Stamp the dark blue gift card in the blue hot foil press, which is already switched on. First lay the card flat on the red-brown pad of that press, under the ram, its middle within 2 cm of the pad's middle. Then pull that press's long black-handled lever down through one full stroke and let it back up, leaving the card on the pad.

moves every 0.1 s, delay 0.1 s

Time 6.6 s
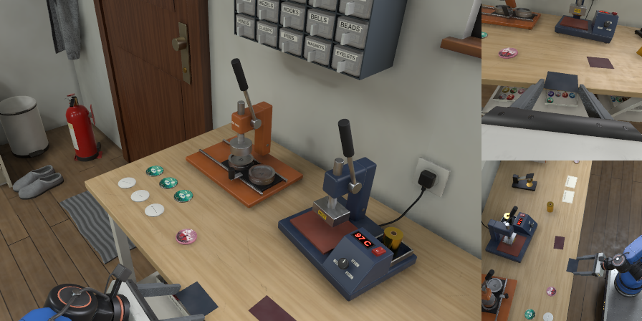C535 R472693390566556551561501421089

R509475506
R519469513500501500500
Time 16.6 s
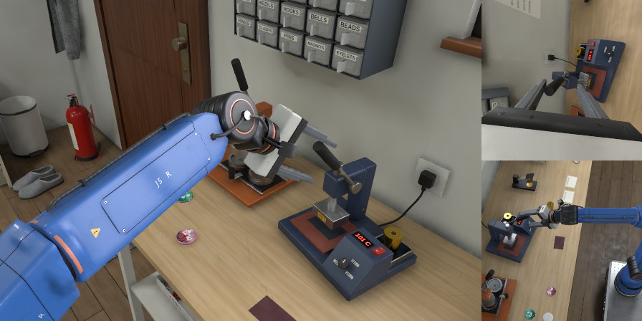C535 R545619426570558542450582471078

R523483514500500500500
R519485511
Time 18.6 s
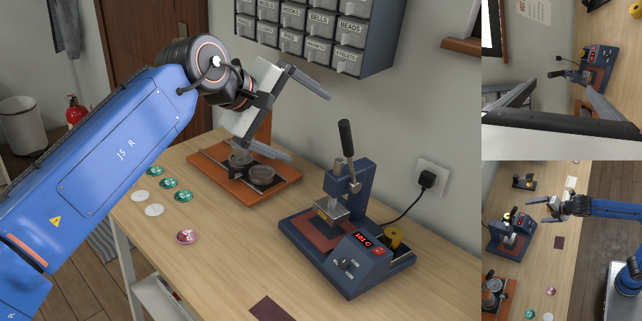C535 R532596419570559541450581470128

hold
hold
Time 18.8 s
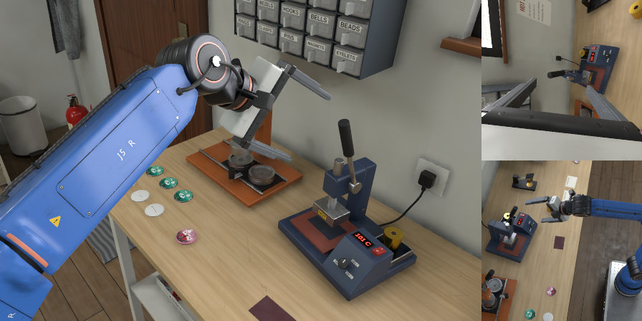C535 R532596419570559541450581470128

done
